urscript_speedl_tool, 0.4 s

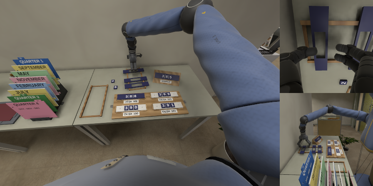R -66 563 779, 0 100 -3, 12 -2 -99, 47, tips 0 -36 159, 15 34 160, -15 34 160. Base. Head 1 50. Camera 606, 0 77 64, 100 0 0

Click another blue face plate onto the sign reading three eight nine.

speedl(in_tool([0.000, -0.039, -0.005, 0.03, 0.00, -0.10]), a=5)
rq_move(176)
set_thumb([0.000, 0.000, 0.000])
set_index([0.000, 0.000, 0.000])
set_middle([0.000, 0.000, 0.000])
set_base([0.000, 0.000, 0.000])
set_head([0.00, 0.00])
